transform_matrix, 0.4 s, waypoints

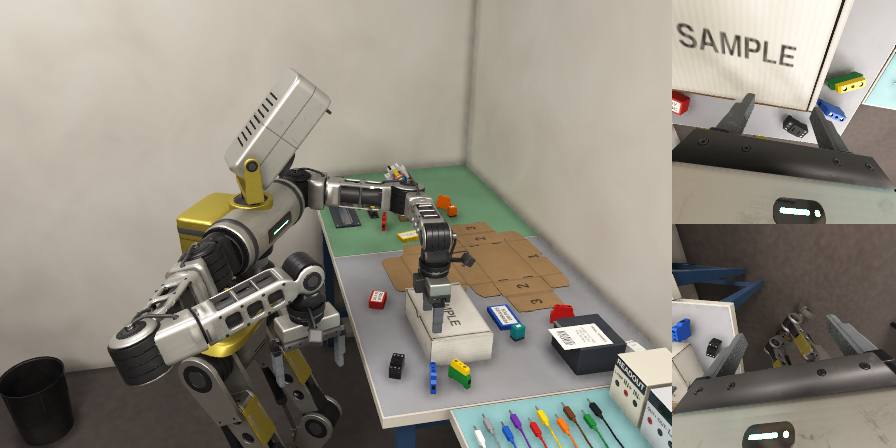R 311 -301 175, 0 0 -100, -67 -74 0, 110. L 470 30 108, 0 1 -100, 46 -89 -1, 78. Base. Camera 692 -1081 896, -34 83 -44, 93 36 -4
right matrix: 0.739 -0.674 0.002 0.311 -0.674 -0.739 0.000 -0.301 0.001 -0.001 -1.000 0.175; gripper: 0.110
left matrix: 0.890 0.455 -0.005 0.470 0.455 -0.890 0.010 0.030 0.000 -0.011 -1.000 0.108; gripper: 0.078
base: 0.000 0.000 0.000

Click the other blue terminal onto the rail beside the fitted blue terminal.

right matrix: 0.739 -0.674 0.001 0.310 -0.674 -0.739 0.001 -0.301 0.000 -0.002 -1.000 0.175
left matrix: 0.961 0.277 0.001 0.488 0.277 -0.961 0.002 -0.081 0.001 -0.002 -1.000 0.108
